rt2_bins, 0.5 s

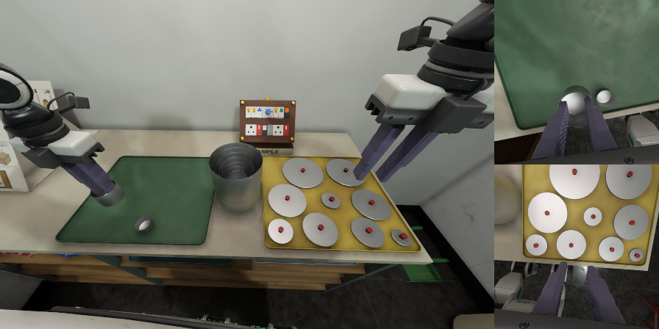R 380 -210 268, 0 0 -100, 0 -100 0, 32. L 366 405 154, 0 0 -100, 0 -100 0, 27. Base. Head 6 46. Camera 150 8 506, 69 7 -72, 10 -100 0

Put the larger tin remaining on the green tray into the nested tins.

0 128 128 128 128 128 128 191 158 47 156 128 128 128 198 128 128 128 128 128
